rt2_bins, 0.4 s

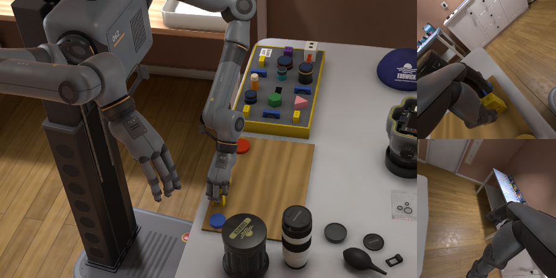R 420 -477 600, -1 0 -100, 87 -50 -1, 96, tips 17 -13 122, 29 106 123, 6 107 125, -18 107 121. L 367 -56 68, -1 0 -100, -5 100 0, 33, tips 16 -22 123, 26 -71 125, 6 -71 125, -13 -40 67. Base. Camera 894 -1243 1517, -30 66 -69, 93 35 -7

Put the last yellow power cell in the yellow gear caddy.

0 128 128 128 128 128 128 0 128 128 128 128 128 128 128 128 128 128 128 128 128 128 128 128 128 128 210 128 124 128 128 133 128 128 134 128 128 128 128 128 128 128
